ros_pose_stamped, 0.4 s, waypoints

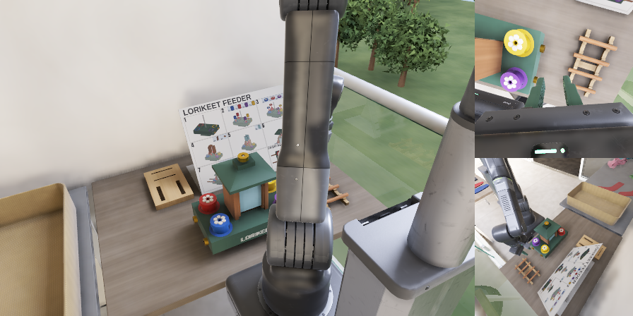R 355 -220 177, 12 13 -98, 34 -94 -9, 30. Base. Camera -294 258 738, 76 -31 -57, -41 -91 -6
pose: {position: {x: 0.3553, y: -0.2200, z: 0.1769}, orientation: {x: -0.981, y: -0.170, z: -0.072, w: 0.056}}
gripper: {position: 0.0303}
base: {forward: 0.0000, left: 0.0000, turn_left: 0.000}

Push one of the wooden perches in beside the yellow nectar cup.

pose: {position: {x: 0.3552, y: -0.2757, z: 0.1188}, orientation: {x: -0.879, y: -0.464, z: -0.084, w: 0.072}}
